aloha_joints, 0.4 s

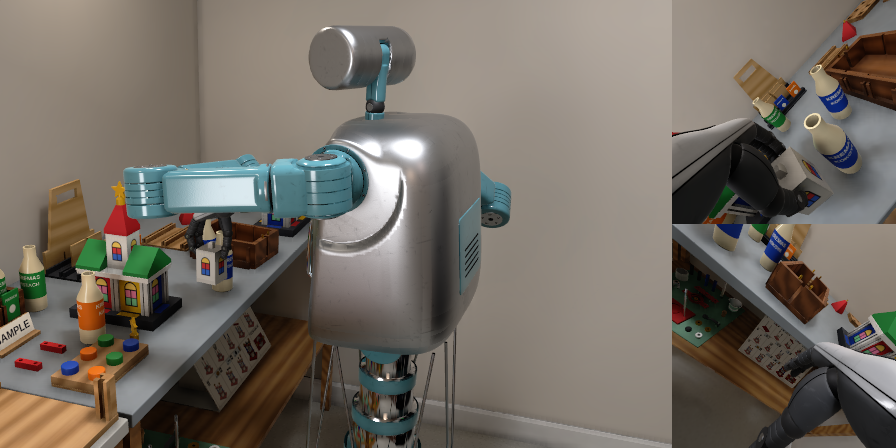R joints -45 34 24 144 31 -64 16, 249 -350 0, -9 0 -100, 100 0 -9, 96, tips 15 -12 123, 21 106 124, 4 106 125. L joints 91 20 -97 121 45 -94 102, 429 26 124, 0 0 -100, -100 -1 0, 45, tips 15 -16 124, 21 -76 126, 4 -76 125. Torso joints 319. Base. Camera -379 1223 664, 37 -88 -31, -92 -40 4
[1.586, 0.348, -1.685, 2.115, 0.778, -1.640, 1.788, 0.47, 0.015, -0.016, 0.124, 0.021, -0.076, 0.126, 0.004, -0.076, 0.125, -0.779, 0.591, 0.412, 2.508, 0.539, -1.114, 0.286, 1.00, 0.015, -0.012, 0.123, 0.021, 0.106, 0.124, 0.004, 0.106, 0.125, 0.319, 0.000, 0.000, 0.000]

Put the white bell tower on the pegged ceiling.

[1.749, 0.347, -1.507, 2.126, 1.024, -1.738, 1.720, 0.32, 0.016, -0.030, 0.122, 0.020, -0.066, 0.124, 0.004, -0.071, 0.124, -0.779, 0.591, 0.413, 2.509, 0.540, -1.114, 0.286, 1.00, 0.015, -0.012, 0.123, 0.021, 0.106, 0.124, 0.004, 0.106, 0.125, 0.318, 0.000, 0.000, 0.000]
